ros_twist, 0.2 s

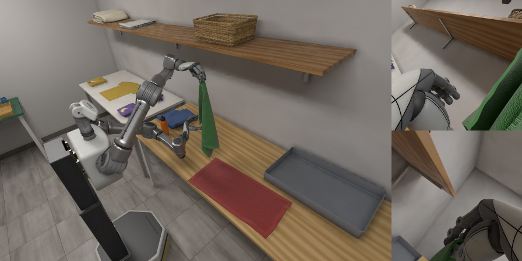R 706 -205 641, 18 -62 -77, 22 -74 64, 0, tips 18 48 132, 31 57 135, 7 59 135, -11 53 132. L 692 -157 334, 98 -19 -4, -20 -94 -28, 78, tips 11 -4 134, 25 -98 136, 6 -98 136, -12 -99 132. Base. Camera -20 -1131 1131, 46 67 -58, 78 -62 -9

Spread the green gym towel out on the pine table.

right_twist: {linear: {x: 0.003, y: -0.004, z: 0.000}, angular: {x: 0.01, y: 0.01, z: -0.36}}
right_gripper: {position: 0.000}
right_thumb: {thumb_x: 0.001, thumb_y: 0.005, thumb_z: 0.000}
right_index: {index_x: 0.000, index_y: 0.000, index_z: 0.000}
right_middle: {middle_x: 0.000, middle_y: -0.007, middle_z: -0.001}
right_ring: {ring_x: 0.000, ring_y: 0.000, ring_z: 0.000}
left_twist: {linear: {x: -0.008, y: -0.001, z: 0.006}, angular: {x: 0.09, y: -0.28, z: -0.01}}
left_gripper: {position: 0.078}
left_thumb: {thumb_x: 0.000, thumb_y: 0.000, thumb_z: 0.000}
left_index: {index_x: 0.000, index_y: 0.000, index_z: 0.000}
left_middle: {middle_x: 0.000, middle_y: 0.000, middle_z: 0.000}
left_ring: {ring_x: 0.000, ring_y: 0.000, ring_z: 0.000}
cmd_vel: {linear: {x: 0.000, y: 0.000}, angular: {z: 0.00}}
